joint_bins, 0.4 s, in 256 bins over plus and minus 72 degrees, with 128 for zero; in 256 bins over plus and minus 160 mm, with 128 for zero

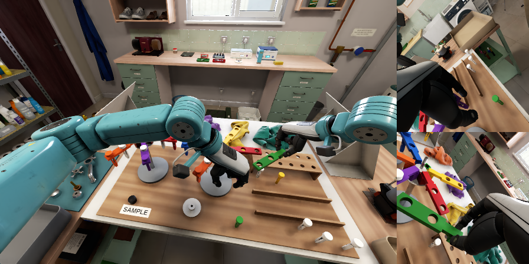R joints 107 62 -103 119 71 -52 36, 484 -215 278, 4 0 -100, 88 48 3, 2, tips 17 35 124, 20 59 126, 7 45 63. L joints 80 23 -74 117 79 -69 4, 347 -37 269, 0 1 -100, -6 100 1, 17, tips 15 -24 124, 16 -69 125, 6 -43 74. Torso joints 365. Base. Head 8 41. Camera 133 11 630, 75 10 -65, 14 -99 0

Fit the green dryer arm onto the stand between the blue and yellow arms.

135 106 130 127 116 104 178 0 128 128 128 128 129 129 128 128 127 115 112 112 127 87 131 163 47 128 128 128 128 128 128 128 128 128 128 128 128 128 128 128
